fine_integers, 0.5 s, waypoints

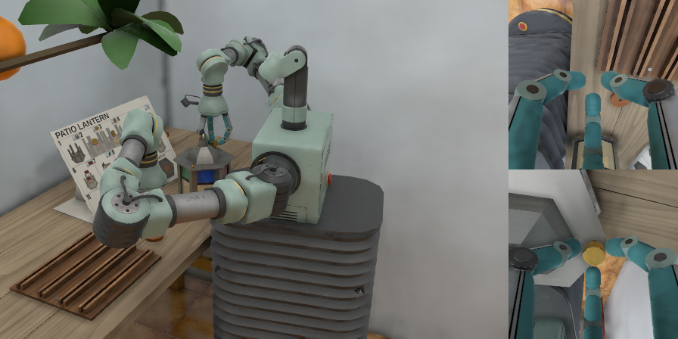R 307 -209 195, 0 0 -100, -50 -86 0, 30, tips 0 -23 146, 20 12 147, -20 11 146. L 337 235 159, 0 0 -100, 90 44 0, 19, tips 0 18 146, 15 -9 146, -14 -9 147. Base. Camera -176 1331 854, 20 -88 -43, -97 -23 1
30695,-20874,19541,30303,-8170,4,2979,0,-2264,14646,2001,1165,14680,-2003,1108,14647,33706,23498,15912,16601,26642,-57,1862,0,1761,14630,1491,-901,14628,-1447,-872,14659,0,0,0

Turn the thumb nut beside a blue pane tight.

30706,-20896,19553,29093,11886,1,2927,0,-2264,14645,1984,1167,14684,-1976,1089,14642,33687,23496,15917,16598,26641,-57,1924,0,1763,14611,1531,-906,14592,-1419,-848,14626,-3,6,1
